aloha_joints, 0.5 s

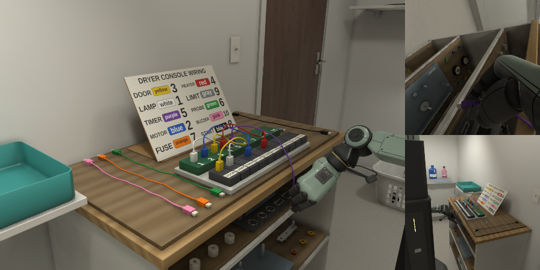R joints 107 -14 102 38 -65 -125, 71 -403 747, -21 -59 -78, 98 -12 -17, 0, tips 15 46 148, 23 70 150, 8 54 76, -13 51 67. Torso joints 697. Base. Camera 949 -103 1267, -76 -57 -32, -60 80 0
[1.865, -0.240, 1.779, 0.667, -1.135, -2.185, 0.00, 0.015, 0.046, 0.148, 0.023, 0.070, 0.150, 0.008, 0.054, 0.076, -0.013, 0.051, 0.067, 0.697, 0.000, 0.000, 0.000]

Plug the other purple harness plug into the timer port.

[1.780, -0.364, 2.056, 0.527, -1.176, -1.956, 0.00, 0.023, 0.078, 0.134, 0.027, 0.037, 0.134, 0.008, 0.054, 0.076, -0.013, 0.051, 0.068, 0.697, 0.000, 0.000, 0.000]
